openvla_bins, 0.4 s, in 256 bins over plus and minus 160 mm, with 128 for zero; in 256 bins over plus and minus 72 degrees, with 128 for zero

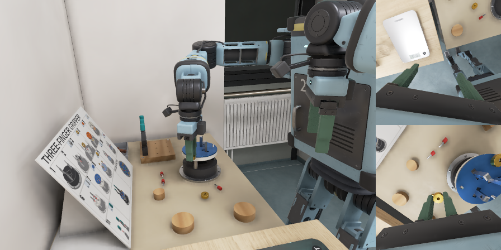R 11 96 778, 3 94 33, 31 -32 89, 24. L 258 21 487, 4 94 33, 30 -32 90, 94. Base. Camera 473, -4 -94 -33

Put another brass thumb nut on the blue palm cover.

132 105 143 125 56 102 41 128 128 128 128 128 128 219 128 128 128
